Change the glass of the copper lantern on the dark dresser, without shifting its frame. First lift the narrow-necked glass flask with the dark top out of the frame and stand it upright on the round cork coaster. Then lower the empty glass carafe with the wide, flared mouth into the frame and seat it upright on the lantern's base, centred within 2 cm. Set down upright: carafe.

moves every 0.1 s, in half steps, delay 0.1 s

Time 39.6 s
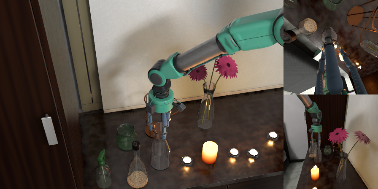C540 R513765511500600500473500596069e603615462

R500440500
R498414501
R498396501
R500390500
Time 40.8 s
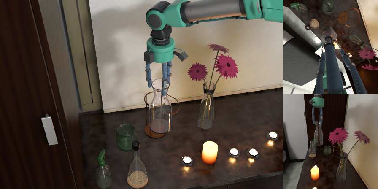C540 R513707518500600499473501596069e619601455

R492470603
R491484609
R491494609
R493498610
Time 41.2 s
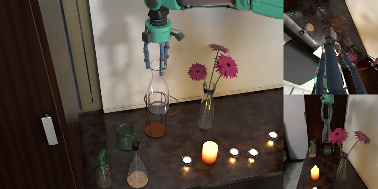C540 R511701539500600499473501596069e614606465

R494502603
R494506590
R494510566
R497510540
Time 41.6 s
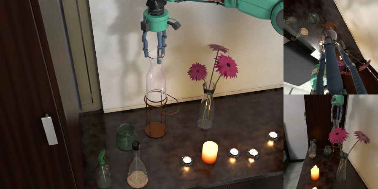C540 R510703560500600499473501596069e608616478

R498506515
R500498503
hold
hold
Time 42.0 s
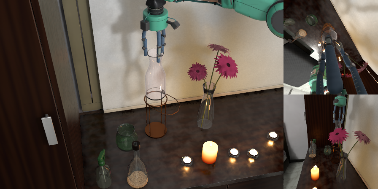C540 R509704564500600500473500596069e606618481

hold
hold
R500498497
hold
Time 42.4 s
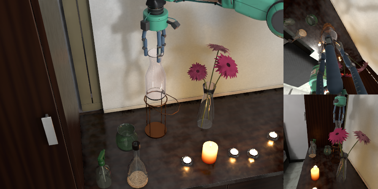C540 R509704564500600500473500596069e606618481

hold
hold
R500508500
R500526500
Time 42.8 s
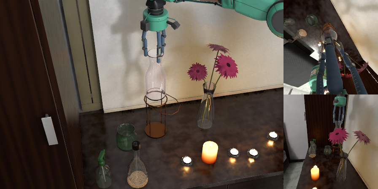C540 R509705563500600500473500596069e606618481

R502552499
R500570500
R502584499
R502592499
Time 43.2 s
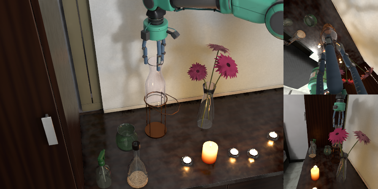C540 R509717563499600500473500596069e606620482

R502592499
R502590499
R500590500
R502592499
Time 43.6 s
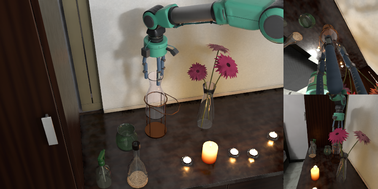C540 R509738564499600500473500596069e603624484

R502590499
R502584499
R502564499
R502542499
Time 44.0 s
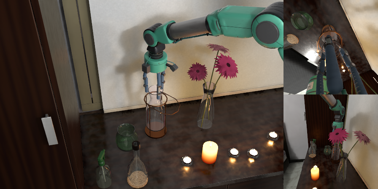C540 R509757564499600500473500596069e599630487

R502526499
R500516500
R500506500
hold
